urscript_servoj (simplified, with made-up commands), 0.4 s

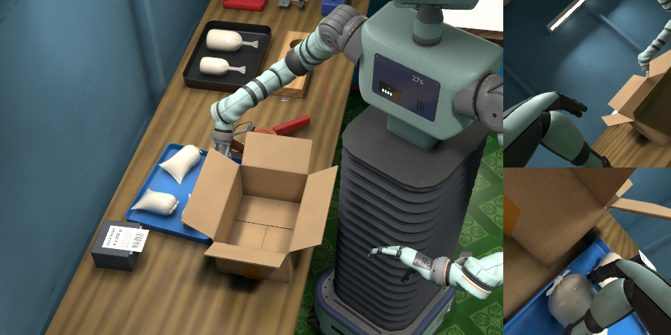R joints -14 38 9 97 80 -65 -22, 332 -427 46, 0 0 -100, 91 43 0, 81, tips 13 -10 103, 18 89 104, 3 90 105. L joints 16 49 -5 101 137 -74 -42, 437 221 294, 18 -59 -79, -23 75 -62, 81, tips 13 10 103, 18 -89 104, 3 -89 105. Torso joints 337. Base. Camera 1247 634 1585, -47 -49 -73, -67 74 -5
right: servoj([-0.2395, 0.6576, 0.1618, 1.6988, 1.3940, -1.1394, -0.3842])
right: rq_move(0)
right: set_thumb([0.013, -0.010, 0.103])
right: set_index([0.018, 0.089, 0.104])
right: set_middle([0.003, 0.090, 0.105])
left: servoj([0.2824, 0.8635, -0.0937, 1.7623, 2.3876, -1.2958, -0.7416])
left: rq_move(0)
left: set_thumb([0.013, 0.010, 0.103])
left: set_index([0.018, -0.089, 0.104])
left: set_middle([0.003, -0.089, 0.105])
set_torso([0.337])
set_base([0.000, 0.000, 0.0000])

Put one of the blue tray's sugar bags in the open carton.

right: servoj([-0.2315, 0.6429, 0.1535, 1.6666, 1.3838, -1.1180, -0.4181])
right: set_thumb([0.013, -0.005, 0.104])
right: set_index([0.018, 0.084, 0.105])
right: set_middle([0.003, 0.084, 0.105])
set_base([0.000, 0.000, 0.0005])
